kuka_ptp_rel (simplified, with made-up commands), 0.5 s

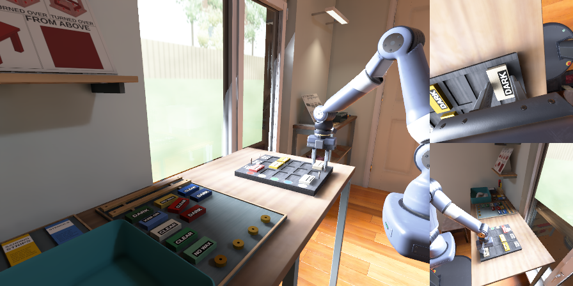R joints 30 31 100 0 50 68, 404 -201 47, 0 -1 -100, -99 13 0, 39. Torso joints 427. Base. Camera 313 886 395, 49 -84 -24, -87 -50 -1

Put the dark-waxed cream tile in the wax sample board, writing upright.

PTP_REL {A1 -0.05, A2 0.82, A3 0.33, A4 -0.01, A5 -1.15, A6 0.07}
GRIP(30.0)
